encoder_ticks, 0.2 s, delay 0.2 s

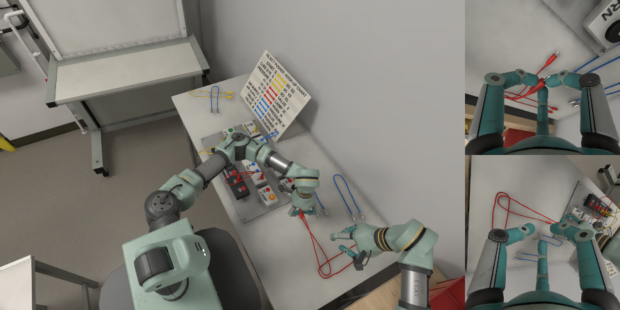R joints 92 25 -73 77 -109 120 112, 523 -64 231, -22 38 -90, 14 92 35, 30, tips 0 -23 147, 20 12 147, -20 12 146. L joints 79 31 -79 98 -134 107 97, 531 109 79, 8 -13 -99, 42 91 -9, 12, tips 0 14 131, 14 -7 132, -10 -5 130. Torso joints 329. Base. Camera 109 -132 1044, 24 52 -82, 91 -42 0
3094,2328,1222,2922,804,3414,3326,30,0,-23,147,20,12,147,-20,12,146,2950,2400,1153,3162,527,3261,3155,12,0,14,131,14,-7,132,-10,-5,130,329,0,0,2048

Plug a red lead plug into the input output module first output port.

2972,2263,1308,2689,897,3392,3490,29,0,-23,147,19,12,146,-20,12,147,2838,2443,1283,3237,490,3174,3384,0,0,11,129,6,-1,126,-6,-7,129,329,0,0,2048
